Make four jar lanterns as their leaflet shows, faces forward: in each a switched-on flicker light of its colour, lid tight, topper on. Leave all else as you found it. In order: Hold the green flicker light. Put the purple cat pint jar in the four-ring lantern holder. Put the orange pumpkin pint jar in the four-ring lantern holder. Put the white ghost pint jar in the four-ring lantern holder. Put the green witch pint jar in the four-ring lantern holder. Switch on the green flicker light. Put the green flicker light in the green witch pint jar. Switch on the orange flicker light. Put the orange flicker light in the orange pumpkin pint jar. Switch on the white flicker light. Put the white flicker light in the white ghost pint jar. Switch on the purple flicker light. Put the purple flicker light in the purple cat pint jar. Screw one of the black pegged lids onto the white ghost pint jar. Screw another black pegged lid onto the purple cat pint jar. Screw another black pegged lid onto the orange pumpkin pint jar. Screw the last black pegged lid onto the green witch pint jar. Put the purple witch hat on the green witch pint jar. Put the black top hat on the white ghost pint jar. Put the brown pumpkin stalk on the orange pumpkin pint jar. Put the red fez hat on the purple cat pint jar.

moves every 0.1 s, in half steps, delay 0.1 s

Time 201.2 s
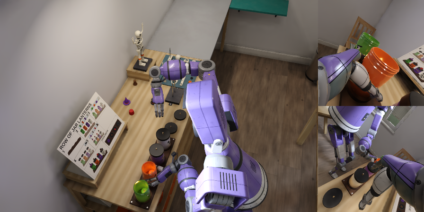C550 R481819515498600498507499400096t515488623i521604625m504606626r487607622e548766534 L460872435413538533536500593096t515509624i521397625m504397626r488397621e521841373

R534624524503442497500
R530630516503442497500
R529632514503442499500
R529628514502444501500
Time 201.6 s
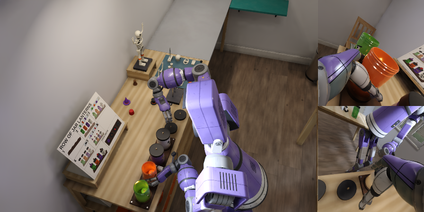C550 R489846521500600499551499414096t515488623i521604625m504606626r487607622e541772533 L460872435414538533536500593096t515509624i521397625m504397626r488397621e522841373

R527622513502446501500e458542488
R522600511502456501500
R514574508502466501500
R511544504502480501500
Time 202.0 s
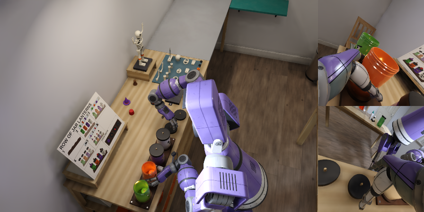C550 R494869524500600500577500436096t515488623i521604625m504606626r487607622e533781531 L460872435414538533536500593096t515509624i521397625m504397626r488397621e522841373

R504518501
R502504501500498500500
hold
hold
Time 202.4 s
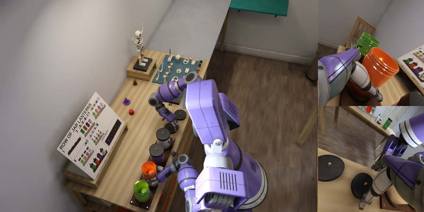C550 R495873524500600500581500442096t515488623i521604625m504606626r487607622e531784530 L460872435413538533536500593096t515509624i521397625m504397626r488397621e522841373

hold
R500506500 Lt500494500i500506500m500504499r500506500
R502512501
R503526499 Lt500495500i500505500m500505500r500506500
R503536499t500505502i500497501m500497500r500497500 Lt500495500i500505500m500506500r500506500
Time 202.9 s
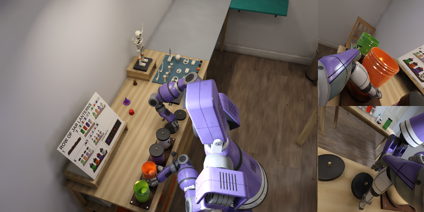C550 R495875524500600500581500441096t515488623i521604625m504606626r487607622e531784530 L460872435413538533536500593086t515503624i521403625m504401625r488402621e522841373

R502540501502500501500t500507502i500495501m500495500r500495500 Lt500494500i500506500m500506500r500506500
R502538501i500496500r500495500 Lt500494500m500505500r500506500
R500528500t500505500m500496500r500495500 Lt500499500i501505500m500505500r500501500
R500516500m500496500r500495500 Lt500493501m500502501r500502501
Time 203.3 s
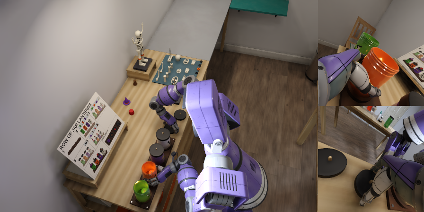C550 R496883524500600500581500441090t515494625i520596627m504602626r487601622e529788528 L460872435413538533535500593076t515499624i521408625m504407625r488407621e522841373

Rt500498500i501508498m500495500r500495500 Lt501478500i500510501m500505500r500504501
Rm500495500r500495500 Lt502464497i499516500m500508500r500505500
Rm500495500r500495500 Lt502461495i499519499m500510499r500505500
Rm500495500r500495500 Li499520499m500512499r500506500
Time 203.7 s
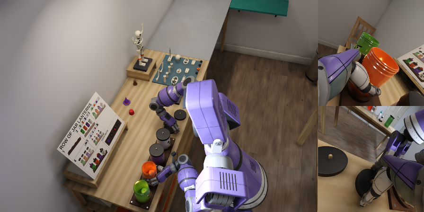C550 R496884524500600500581500442092t515492624i521603625m504595625r487594621e528790527 L460872435413538533536500593073t516497624i521410625m504408625r487408621e522841373

Rm500495500r500495500
Rt500508502i499496501m500499500r500502500 Lt501463495
Rt500523503i499488503m500496500
Rt500536502i499482503m500492499
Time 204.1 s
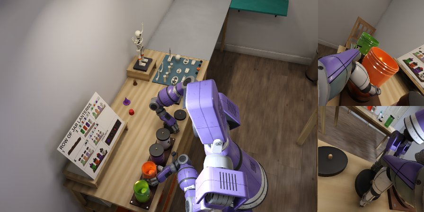C550 R496884524500600501581500442089t515494625i521601626m504594625r487592622e528790527 L460872435413538533536500593072t516496624i521410625m504408625r487408621e522841374

Rt500534501i500484503m500486499
Ri500483502m500482499 L501500498
Rt501530500
hold
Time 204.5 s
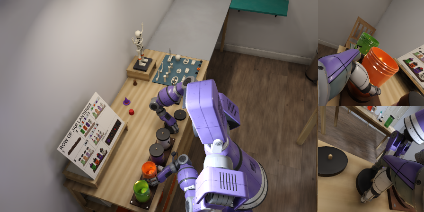C550 R496884524500600501581500441082t515500626i521598627m504597625r487594621e528789527 L460872435413538533536500593072t516496624i521410625m504408625r487408621e522841373

Ri499485502m501483499
hold
R500496500
R500490500
R499472497500498500500 Lt500463495i500520499r501506500
R498448495500494500500
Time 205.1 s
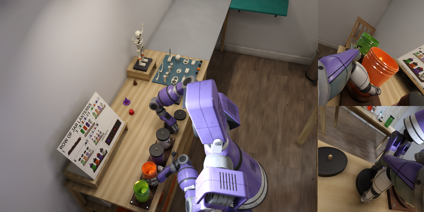C550 R496883524500600500581500442082t516499626i521597627m504596625r487594621e528789528 L460872435413538533536500593072t516496624i521410625m504408625r487408621e522841373

R495420490500488500500
R493396486498484499500
R492378482498482499500
R492372482499480497500
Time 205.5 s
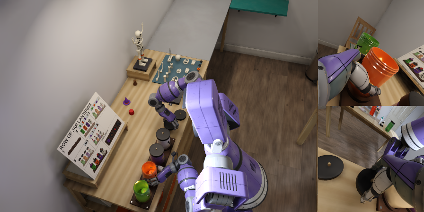C550 R495867522500600500585500448082t516499626i521597627m504596625r487594621e533782531 L460872435413538533535500593072t516497624i521410625m504408625r488408621e522841373

R491374475501478498500t499530500
R486386464501476498500e499470504
R479410444499476497500
R469438421499478497500
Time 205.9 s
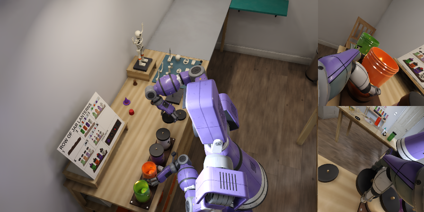C550 R493845518500600501591501459082t515499626i521596627m504596625r487594621e537774533 L460872435413538533535500594072t515497624i521410625m504408625r488408621e522841373

R458466400499478497500
R453486385498478499500
R452498378498478499500e403524462
R449500372498476499500e392510451
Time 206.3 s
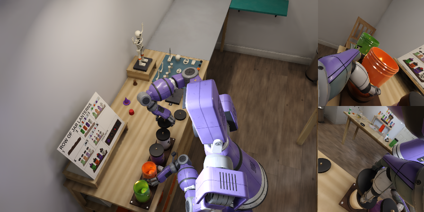C550 R485833498501600500597500477082t515499626i521596627m504596625r487594621e524776529 L460872435413538533535500594072t515497624i521410625m504408625r488408621e522841373

R448500370500476500500e386492440
R450500375500478500500e388480430
R452500376498478499500e394484420
R450500375498478499500e397482406
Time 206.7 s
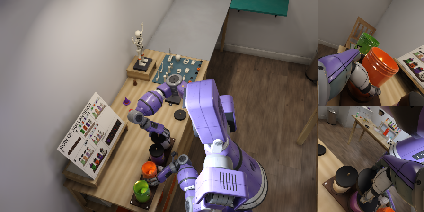C550 R476833475501600501600499492082t515499626i521596627m504596625r487594621e502776517 L460872435413538533535500594072t515497624i521410625m504408625r488408621e522840373

R453510380500478500500e409490399
R454524387499478502500e423506394
R464542406497480501500e445524405
R472552429497482501500e463528421
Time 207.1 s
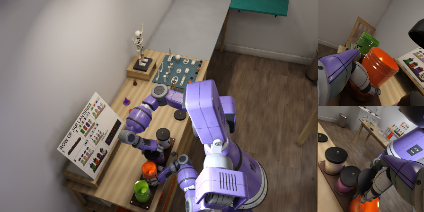C550 R466836447502600501600498509082t515499626i521596627m504596625r487594621e482775497 L460872435413538533535500594072t515497624i521410625m504408625r488408621e522841373

R483550457500486500500
R491536475t501530500m501483499
R496518488499496502500
R499508497
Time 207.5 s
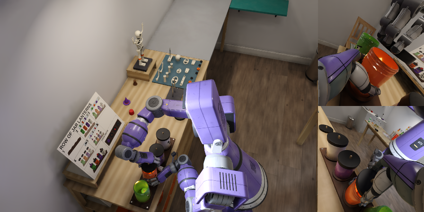C550 R461844436502600501598498519082t515499626i521596627m504596625r487594621e477780483 L460872435413538533535500593072t515497624i521410625m504408625r488407621e522841373

R500502500
hold
hold
R499502502
R499506502
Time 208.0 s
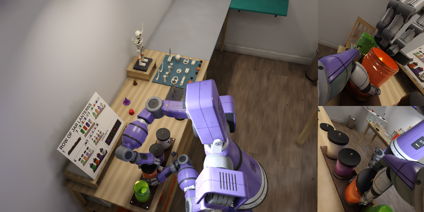C550 R461846435501600501598499520082t515499626i521596627m504596625r487594621e477780483 L460872435414538533536500593072t515497624i521410625m504408625r488407621e522841373

R499510502501500498500
R499512502
R499518502
R500522500
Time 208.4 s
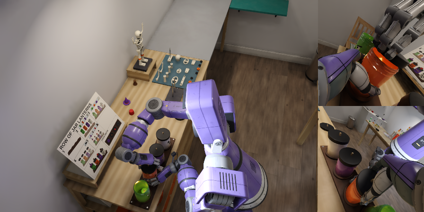C550 R461848436502600501598498520082t515499626i521596627m504596625r487594621e477781482 L460872435414538533536500593072t515497624i521410625m504408625r488407621e522841373

R500524500
R500522500t502529500i498484502
R500518500502506501500
R500510500502514501500
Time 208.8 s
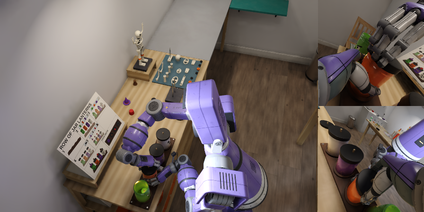C550 R461853436502600501598498520082t515499626i520596627m504596626r487594621e477784482 L460872435413538533536500593072t515496624i521410625m504408625r488407621e522841373

R499508502500532500500 Lt502463495i498520499m501512499
R499508502500554500500e515506534
R501508503500582500500e526508553
R501508503500600500500e539510571
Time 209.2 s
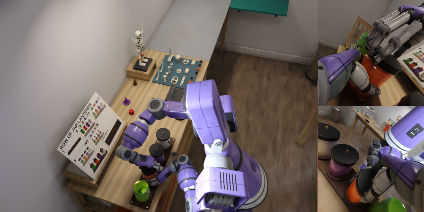C550 R461853436502600501600498492082t515499626i520597627m504596625r487594621e479785485 L460872435414538533536500593072t515496624i520410625m504408625r488407621e521841373

R501508503498610499500e551510583
R501508503498612499500e561508586
R501508503498616499500e568504585
R502508501498614499500e572498580
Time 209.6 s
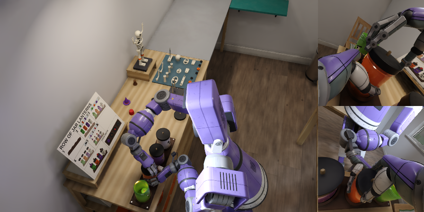C550 R462853435502600499566498425082t516499626i520597627m504596625r487594621e488786501 L460872435414538533536500593072t515496624i520410625m504408625r488407621e521841373

R502508501498612499500e569492570
R501510503500608500500
R499508502500596500500
R501508503498586499500t499529500
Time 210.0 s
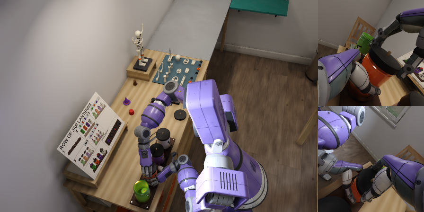C550 R462853435501600499496499400082t516499626i520597627m504596625r487594621e501784515 L460872435414538533536500593072t515496624i520410625m504408625r488407621e521840373

R501508503498578499500e537514521
R502508501498578499500
R500508500500578500500
R500508500500582500500
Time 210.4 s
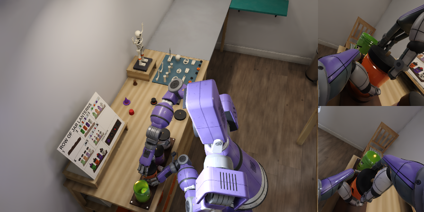C550 R462853434500600498444498417082t515499626i520597627m504596625r487594621e508785520 L460872435414538533536500593072t515496624i520410625m504408625r488407621e521840373

R499510502500594500500
R497508501499604502500
R497508501499600502500e483572450
R497508501501590503500e473564442
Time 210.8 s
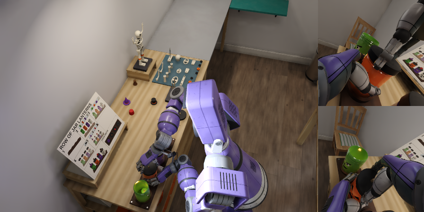C550 R462853434499600498405498469082t515499625i520596627m504596625r487594621e511798516 L460872435414538533536500593072t515497624i520410625m504408625r488408621e522840373

R497508501502572501500e474552445
R499508502502560501500e479542449
R499508502500552500500
R499508502500548500500t504529501i499485502
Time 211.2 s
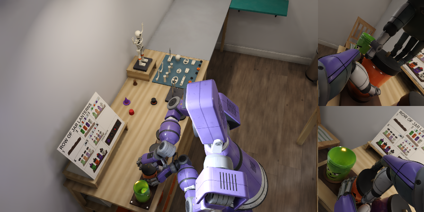C550 R462854434497600499401498516082t512499625i521596627m505596626r487594621e506808506 L460872435414538533536500593072t515497624i520410625m504408625r488408621e521841373

R499508504503546499500
R500508504503548499500t508529501
R501508503503548499500
R502508501500546500500t511530501i496486501e457484468
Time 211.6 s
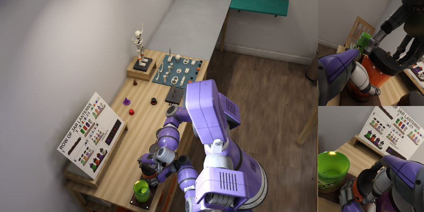C550 R461854434497600499411498546082t510498625i522595627m506596625r487594621e503814497 L460872435414538534537500593072t514497624i520411625m504408625r488408621e521841373

R502508501500540500500e426434481
R500506504501536498500t512529501e424420485
R502506507501528496500t513530501m498482499r500499500e452446485
R502504507501518498500e478476489
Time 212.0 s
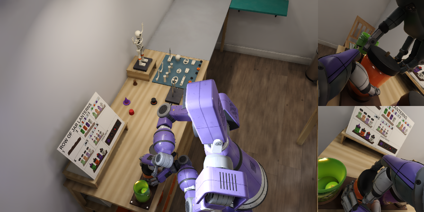C550 R461854433496600500423497564081t510499625i522594627m506596625r487594621e492805492 L460872436414538535537500593071t514496624i520411625m505409625r488408621e521841373

R502504507501512498500 Lt505465495r500507500
Rt513531501i496489502m498484500
hold
hold
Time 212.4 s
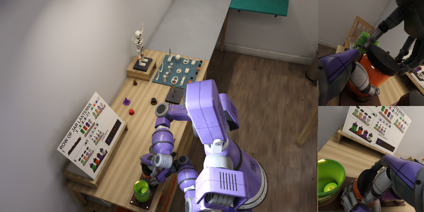C550 R461854434497600500427498568082t513498625i521595627m505595626r487593621e489802491 L459872436414538535538500593070t514495624i521412625m505410625r488408621e521841373

R500506504500510500500t513531501i497487501e493494495
R500506504500516500500e487486490 Lt506464496
R499506504499522497500e480480486
R499504504499524497500e479478483
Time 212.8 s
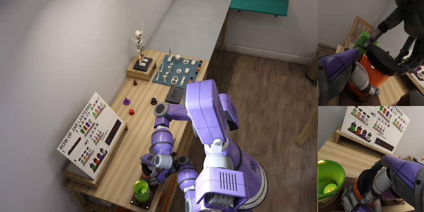C550 R461854434497600501429497571082t514498625i521594627m505595626r487593621e487800490 L459872436414538535538500593070t514496624i521412625m505410625r488408621e521841372

R500504504501522498500t514531501e484484485
R502504505500520500500
R504504506501514498500t506530499m499484499r500498500e498498495 L501502496500494500500t507463495m499509498
Rt498527499i497489501m499483498r501493500 L502502494
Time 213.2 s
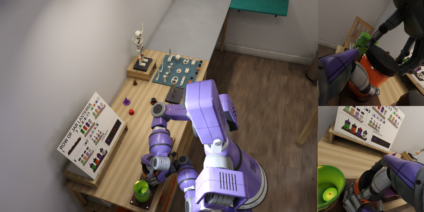C550 R460854434496600501437497578076t525502626i521592628m504594626r487594621e484796487 L459872436414537535538500593069t513496624i521413625m505410625r488408621e521841373

Rt497527499 L502502494
Rt496528500i498490501m499484499r501495500
Rt495529499r501499500
R507506505499510497500e499500497 Lt508463496
R507506505499514497500t494529499m500485499r501497501e493494495
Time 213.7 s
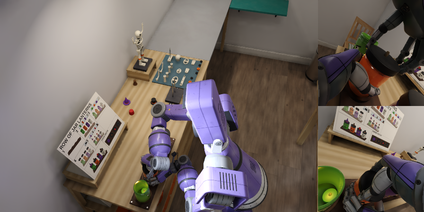C550 R460854434497600501438497578076t523501626i520591628m504593626r488592621e483796487 L460872436414537534537501593069t514496624i521413625m505410625r488408621e521841373

R506506507501518498500t494528500m500484499r501495501e491490490
R506506507501520498500t494528500i498491501r501493501e489488489
R506506507500520496500e493490491 Lt509463495
R507506505500516496500e496496494
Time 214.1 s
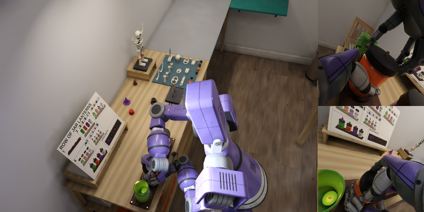C550 R460854434496600501443497582077t518500626i521591628m505594626r488593622e481793484 L460872436414537534538501593070t514496624i521413625m505410625r488408621e521841373

hold
Rt501530500i498493501r500494500
hold
hold
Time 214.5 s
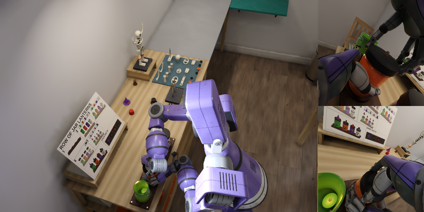C550 R460854433497600501449497586078t514499625i521591628m506594626r489594622e480792483 L460872436414537534538502593069t514496624i521413625m505410625r488408621e521841373

Rt501515501i499496500m499492500r500497500
Rt500501500i500499500m500500501r500500501
Rt500499500i499501500m500501500r500501500 Lt510462495r499506500
R509506506t499500501i498502500m500502500r500502500
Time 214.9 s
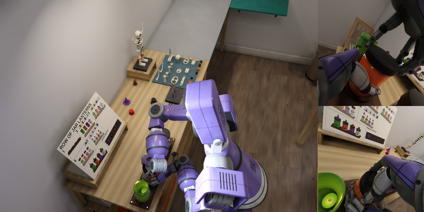C550 R460854434497600502449497586082t516496625i523591628m507594626r489594622e480792483 L460872435414537534537502593069t516496624i521413625m505410625r488409621e521841373

Rt498501501i498502500m500502500r500503500
Rt497502501m500503500r500503500 Lt505463495r500506500
Rt497499500i500505499m499510500r500510500
Rt496498499i500510497m498509499r499510500
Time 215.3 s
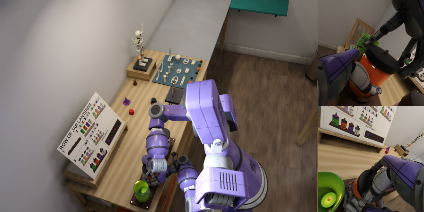C550 R461854434498600501450498587090t517491624i521594628m507598626r489598622e481792483 L459872435413537533536502593069t519496624i520413625m504410625r487409621e521841373

Rt496498499i500512496 Lt503463495
Rt497499499i500508497
Rm499501500
Lt501464495
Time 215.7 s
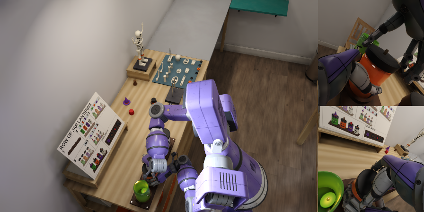C550 R461855434498600501451498587096t514488623i521602626m505606625r488607622e481793484 L459872435413537533536501593069t519495624i520412625m504410625r487409621e521841373

Rt501500500
Lt500464495i500519500
hold
R500500500500496500500e496488500 Lt499464495m501509499
R501500498500482500500e491470505
R503500499500464500500
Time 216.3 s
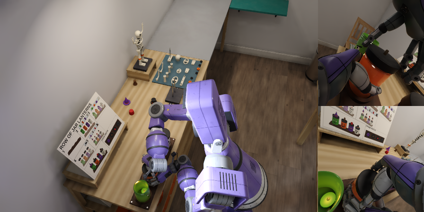C550 R461855434498600501449498586096t514487622i521602626m504606625r488607622e481792484 L459872435413537533536501593069t518495624i520412625m504410625r487409621e521841373

R504500500500440500500e500458532
R507500498498416499500 Lt499464495r501506500
R507498498498398499500
R509498499497390501500
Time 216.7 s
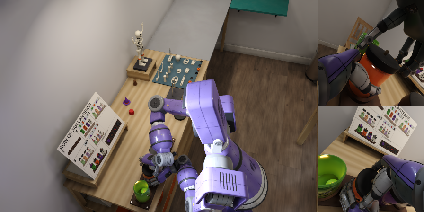C550 R462855434498600500415498552096t514488622i521602626m504606625r488607622e480784490 L459872435413537533536500593069t517495624i520412625m504410625r488409621e521841373

R508498501497388501500
R510500502498388499500e564456590 Lt498464495
R509500504498392499500i500504499e570470584
R507500505496402499500i500504499e564478566
